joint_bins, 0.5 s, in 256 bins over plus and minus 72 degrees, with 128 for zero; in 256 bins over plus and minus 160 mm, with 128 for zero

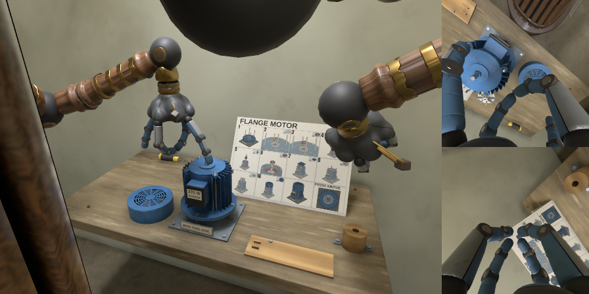R joints 73 103 -130 146 5 -75 11, 579 -412 288, 78 -26 -57, 12 95 -27, 19, tips 0 -19 179, 19 0 178, 0 19 178, -20 0 178. L joints 43 57 -85 129 65 -114 71, 498 98 240, 0 1 -100, -99 13 0, 4, tips 0 11 162, 121 0 174, 0 -12 162, -122 0 174. Torso joints 418. Base. Camera -138 -316 569, 85 35 -39, 37 -93 -2

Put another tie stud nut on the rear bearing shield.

128 128 128 128 128 128 128 25 128 128 128 128 128 128 128 128 128 128 128 128 121 134 121 125 128 138 172 0 128 128 128 128 128 128 128 128 128 128 128 128 127 128 128 128
